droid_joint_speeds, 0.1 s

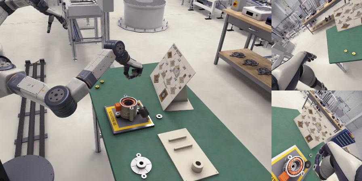R joints 81 77 -58 89 72 -78 18, 561 -531 1122, 0 -7 -100, 99 -17 2, 0, tips 18 40 105, 20 50 106, 7 45 63, -10 43 56, -22 41 51. L joints 116 34 -79 110 83 -98 74, 495 86 1226, 0 0 -100, -100 0 0, 96, tips 15 12 123, 21 -106 124, 4 -106 125, -13 -107 122, -28 -104 102. Torso joints 694. Camera -127 -1220 1714, 60 58 -56, 71 -70 4

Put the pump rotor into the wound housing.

[-0.10, 0.07, 0.00, 0.17, 0.04, 0.08, 0.24, 1.00, -0.001, 0.015, 0.001, 0.000, 0.000, 0.000, 0.000, 0.000, 0.000, 0.000, 0.000, 0.000, 0.000, 0.000, 0.000, 0.00, 0.01, 0.00, 0.00, 0.00, 0.00, 0.00, 0.00, 0.000, 0.000, 0.000, 0.000, 0.000, 0.000, 0.000, 0.000, 0.000, 0.000, 0.000, 0.000, 0.000, 0.000, 0.000, 0.000]
